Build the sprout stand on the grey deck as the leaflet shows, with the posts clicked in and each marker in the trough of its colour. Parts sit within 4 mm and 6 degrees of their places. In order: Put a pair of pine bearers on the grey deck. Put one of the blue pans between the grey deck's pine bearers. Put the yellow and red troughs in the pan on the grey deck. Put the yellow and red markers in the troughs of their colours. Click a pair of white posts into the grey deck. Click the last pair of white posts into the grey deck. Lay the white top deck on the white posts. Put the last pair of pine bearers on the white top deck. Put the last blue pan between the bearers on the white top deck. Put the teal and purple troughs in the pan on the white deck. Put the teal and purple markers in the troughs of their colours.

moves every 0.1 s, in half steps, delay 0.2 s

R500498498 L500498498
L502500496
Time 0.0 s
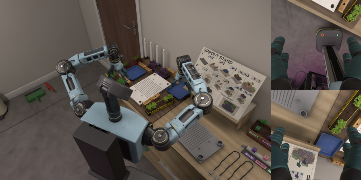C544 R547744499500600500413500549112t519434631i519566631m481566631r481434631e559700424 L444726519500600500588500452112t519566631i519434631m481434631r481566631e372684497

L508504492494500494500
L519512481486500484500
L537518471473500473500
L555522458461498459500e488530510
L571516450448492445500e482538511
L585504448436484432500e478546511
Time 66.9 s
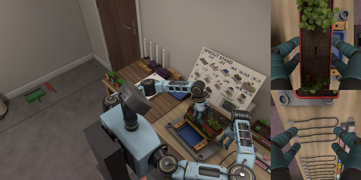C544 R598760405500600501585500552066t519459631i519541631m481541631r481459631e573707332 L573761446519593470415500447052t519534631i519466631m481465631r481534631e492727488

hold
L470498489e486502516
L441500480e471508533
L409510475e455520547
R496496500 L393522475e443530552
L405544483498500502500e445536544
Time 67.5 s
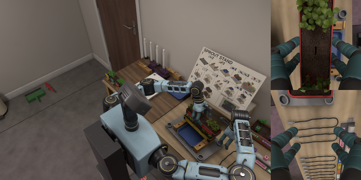C544 R598760405499600501585500552066t519459631i519541631m481541631r481459631e573707332 L569761445519593470415501447052t519534631i519466631m481465631r481534631e490727491

L430560494
L460570499
L478572503
L490570500
L494566500
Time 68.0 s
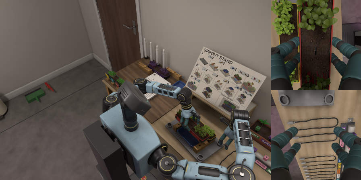C544 R598760405500600501585500552066t519459631i519541631m481541631r481459631e573707332 L553772441519593469415500447052t519534631i519466631m481465631r481534631e479736499

L496554500
L496544502
L496532502
L496526500
hold
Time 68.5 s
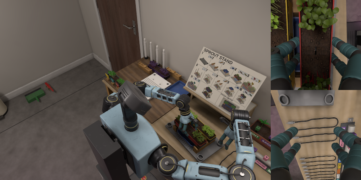C544 R598760405500600501585500552066t519459631i519541631m481541631r481459631e573707332 L552784441519593469415500447052t519534631i519466631m481465631r481534631e477740499

hold
hold
L498500500t500489499i500518496m500519496r500482496
Lt500496500i500506499m500506499r500494499
Lt500501500i500499500m500499500r500501500
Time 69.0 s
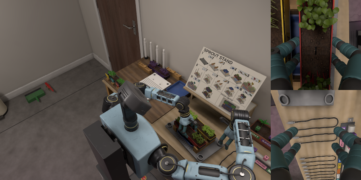C544 R597760405500600501585500552066t519459631i519541631m481541631r481459631e573707332 L552787441519593469415500447053t519535631i519465631m481465631r481534631e477742498

Lt500503500i500497500m500497500r500503500
Lt500505500i500495500m500495500r500505500
Lt500506500i500494500m500494500r500506500
Lt500504500i500496500m500496500r500504500
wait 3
L496496502
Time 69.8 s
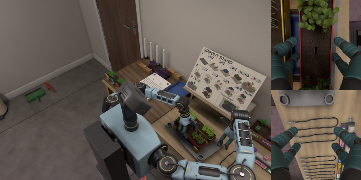C544 R598760405500600501585500552066t519459631i519541631m481541631r481459631e573707332 L552787441519593469415500447066t519541631i519459631m481459631r481541631e477742498

L496476502
L498450500
L498420500
R494498502500498500500t500505500i500494500m500494500r500506500 L496402502502502498500t500494500i500506500m500506500r500494500
R484500510500484500500t500511500i500488500m500488500r500512500 L488404512506520496500t500488500i500512500m500512500r500488500e508450512
R469500521500468500500t500511500i500488500m500488500r500512500 L479418525512544490500t500488500i500512500m500512500r500488500
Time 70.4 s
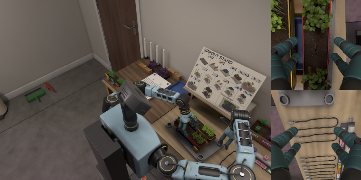C544 R598760405500600501585500552066t519459631i519541631m481541631r481459631e573707332 L552779442519593469415500447066t519541631i519459631m481459631r481541631e477739499

R451500535500446500500t500512500i500488500m500488500r500512500 L469442539516566488500t500488500i500512500m500512500r500488500
R439500546500430500500t500513500i500488500m500488500r500512500 L461462547520578483500t500488500i500512500m500512500r500488500
R429500552500418500500t500506500i500494500m500494500r500506500e509492540 L459474551522584483500t500488500i500512500m500512500r500488500
R426502554500414500500t500506498i500492498m500492498r500508498e509490544 L457478551523586481500t500488500i500512500m500512500r500488500
R424500556502412500500t500504500i500495500m500495500r500504500e507486546 L459478551522588483500t500497500i500506500m500506500r500494500
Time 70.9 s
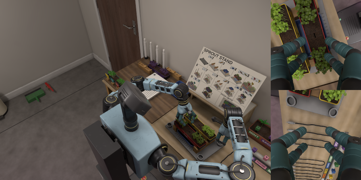C544 R590760411499600500565500576031t519477632i519524631m481524631r481476631e574707335 L547765448516595472402511483030t519522631i519476631m481476631r481524631e476731503

R424502556502412500500t500505499i500494499m500494499r500506499 L457478551520588485500t500495499i500507498m500507498r500492498
R424500556502412500500t500510497i500487496m500487496r500513496 L459480551520590487500t500496500i500504500m500505500r500495500
R424502556500410500500t500502499i500497499m500497499r500503499 L459482551518590489500t500497499i500503499m500504499r500496499
R424500556500410500500t500497501i500503501m500502501r500497501 L461486551518590489500t500493497i500511496m500511496r500489496
R424502554500412500500t500495502r500494503 L463492551516590490500t500498499i500502499m500502499r500498499
